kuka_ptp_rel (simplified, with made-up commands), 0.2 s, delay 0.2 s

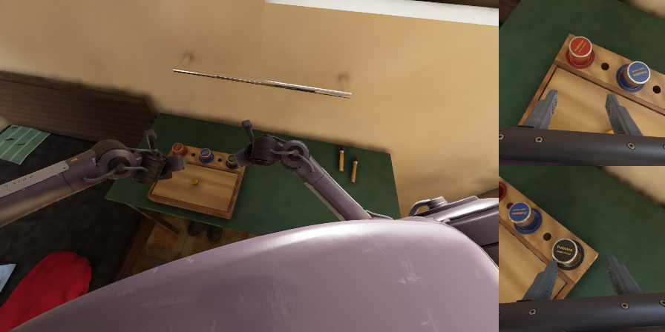R joints 3 22 -21 112 -37 -66 53, 506 -105 131, 54 16 -83, 26 -97 -1, 64. L joints 70 48 -95 107 -44 -42 122, 539 143 139, 56 -8 -82, -15 -99 0, 64. Torso joints 809. Base. Camera 120 -17 724, 49 -14 -86, -27 -96 0

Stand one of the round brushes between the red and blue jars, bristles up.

R: PTP_REL {A1 -5.83, A2 2.03, A3 6.78, A4 1.97, A5 -0.48, A6 2.15, A7 1.99}
